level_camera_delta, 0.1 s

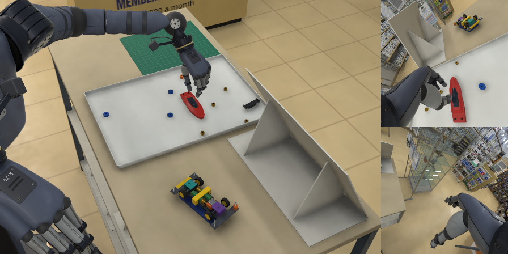R -190 542 341, 0 100 0, 91 0 -43, 96, tips 15 -12 123, 21 106 124, 4 106 125, -13 107 122, -28 104 102. L 11 934 1123, 0 100 -1, -66 1 75, 12, tips 15 -28 124, 15 -66 126, 6 -44 75, -10 -41 66, -21 -39 60. Base. Camera 1010, 0 70 71, 100 0 0

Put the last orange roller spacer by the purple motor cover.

R500500500t500500500 L487507551501491501501t500500500i501501500m500500500l500500500 B500500500
